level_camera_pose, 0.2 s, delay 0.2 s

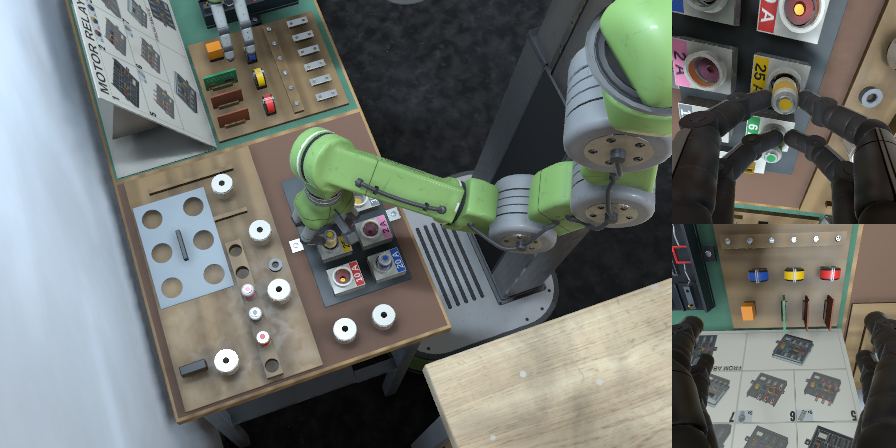R -177 1053 805, 0 100 0, 33 0 -94, 126, tips 18 -74 147, 18 74 147, -18 74 147, -18 -74 147. L -10 1191 474, 0 100 -1, -87 0 -49, 17, tips 19 17 146, 18 -16 146, -18 -8 144, -18 8 143. Base. Camera 1261, 1 93 37, 100 -1 0
R456763451500600500533500406126t500500500i500500500m500500500r500500500 L498798369500600499413500451017t500500500i500500500m500500500r500500500 B500500500

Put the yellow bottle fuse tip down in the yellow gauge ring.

L497801369500600500413500451002t500495499i500508497
